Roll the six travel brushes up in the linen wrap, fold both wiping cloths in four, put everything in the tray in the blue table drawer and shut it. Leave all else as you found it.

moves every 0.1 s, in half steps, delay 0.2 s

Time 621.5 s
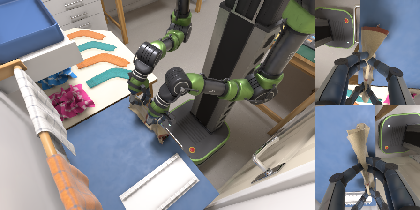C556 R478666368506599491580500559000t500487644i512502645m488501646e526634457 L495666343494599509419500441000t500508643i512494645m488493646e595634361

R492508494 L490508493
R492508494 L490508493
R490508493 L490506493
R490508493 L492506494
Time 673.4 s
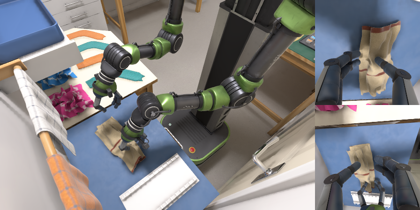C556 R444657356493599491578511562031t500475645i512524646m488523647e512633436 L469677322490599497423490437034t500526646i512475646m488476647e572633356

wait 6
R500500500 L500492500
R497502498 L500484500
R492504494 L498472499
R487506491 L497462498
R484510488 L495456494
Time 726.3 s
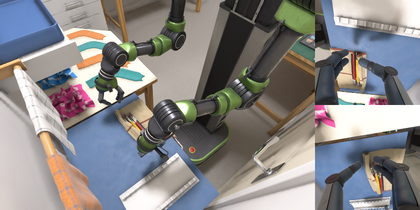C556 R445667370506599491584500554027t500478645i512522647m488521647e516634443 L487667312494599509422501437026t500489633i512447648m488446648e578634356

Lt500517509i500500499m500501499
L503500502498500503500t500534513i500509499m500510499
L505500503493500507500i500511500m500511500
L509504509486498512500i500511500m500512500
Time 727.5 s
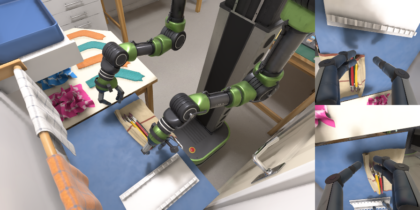C556 R445667370506599491584500554027t500478645i512522647m488521647e516634443 L490670314473595487427471438036t500521645i512467647m488469647e596634364

L514514512478498524500t500495499i500502499m500502499
L514522512479498522500t500500501i500502500m500501500
L512528511483500517500t500497499i500506499m500505499
L507532507489500512500t500495498i500508499m500508499
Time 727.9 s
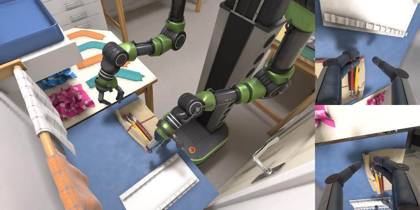C556 R445667370506599491584500554027t500478645i512522647m488521647e516634443 L492672315460588473433452443028t500519645i512474647m488475646e607632367

L505532503t500501500i500501500m500501500
L502528501499500502500t500499500i500502500m500501500
L502520501t500505502m500500501
hold
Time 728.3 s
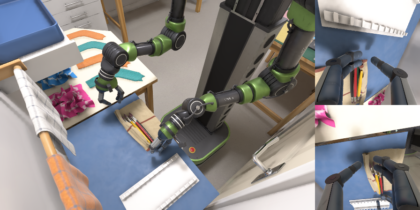C556 R445667370506599491584500554027t500478645i512522647m488521647e516634443 L493678316455583468437444446021t500517644i512479646m488480646e612630368

hold
L502500501
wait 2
L500498500
L498498499
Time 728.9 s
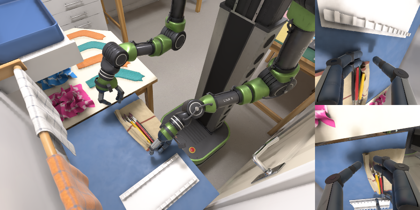C556 R445667370506599491584500554027t500478645i512522647m488521647e516634443 L493680316455583468437445446024t500521646i512480646m488480647e612630367

L496498499
L494498501
L494498505
L496498509
L495500511
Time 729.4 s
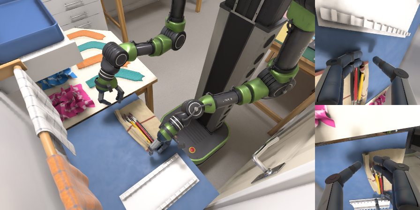C556 R445667370506599491584500554027t500478645i512522647m488521647e516634443 L492680316455583468437445446024t500521646i512480646m488480647e611631367

L495500511
L494500513
L495498511
L495498511
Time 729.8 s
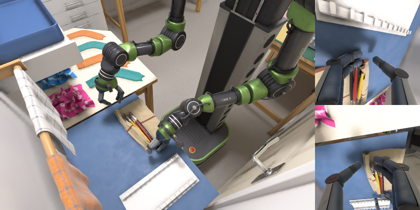C556 R445667370506599491584500554027t500478645i512522647m488521647e516634443 L491680318455583468437445446024t500521646i512480646m488480647e611631366

L495498511
L494498513
L495498511
L495498511
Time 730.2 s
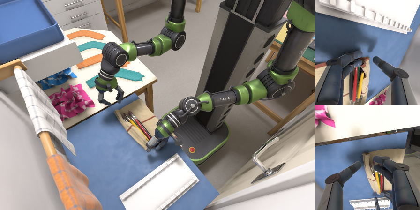C556 R445667370506599491584500554027t500478645i512522647m488521647e516634443 L490680320455583468437445446024t500521646i512480646m488480647e610631365

L495498511
L496500509
L498500506
hold
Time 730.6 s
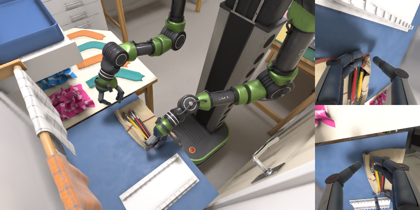C556 R445667370506599491584500554027t500478645i512522647m488521647e516634443 L489680321455583468437445446024t500521646i512480646m488480647e609631364

hold
hold
hold
hold
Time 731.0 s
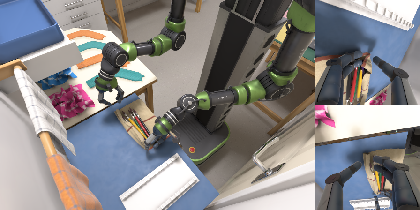C556 R445667370506599491584500554027t500478645i512522647m488521647e516634443 L488680322455583468437445446024t500521646i512480646m488480647e609631364

hold
hold
hold
hold
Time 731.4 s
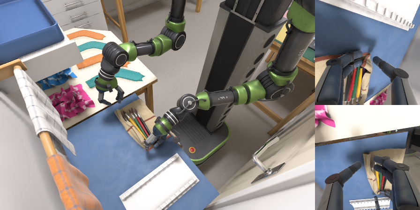C556 R445667370506599491584500554027t500478645i512522647m488521647e516634443 L488680322455583468437445446024t500521646i512480646m488480647e609631364

hold
hold
L503498500
L505498496
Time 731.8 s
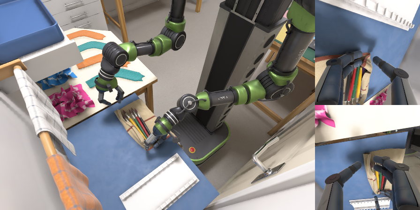C556 R445667370506599491584500554027t500478645i512522647m488521647e516634443 L488680322455583468437445446024t500521646i512480646m488480647e609631364

L510498490
L512498486
L516498484
L516498484
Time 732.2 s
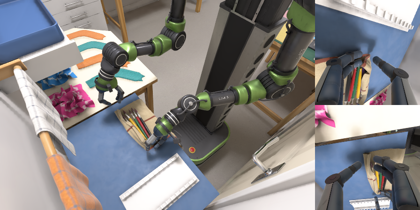C556 R445667370506599491584500554027t500478645i512522647m488521647e516634443 L489680321455583468437445446024t500521646i512480646m488480647e610631365

L517500490
L516502499
L515504503
L511504505
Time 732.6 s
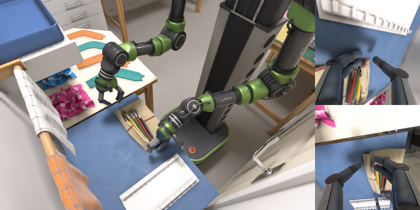C556 R445667370506599491584500554027t500478645i512522647m488521647e516634443 L492680318455583468437445446024t500521646i512480646m488480647e612631366

L507502505
hold
hold
L502498501
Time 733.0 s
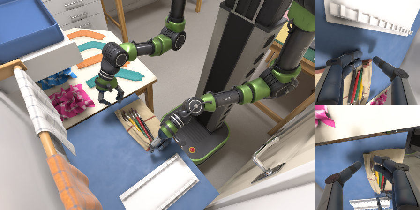C556 R445667370506599491584500554027t500478645i512522647m488521647e516634443 L494680319455583468437445446024t500521646i512480646m488480647e613630367

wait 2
L500498503
L499498504
L498498506
L497498508
L496498509
L495498511
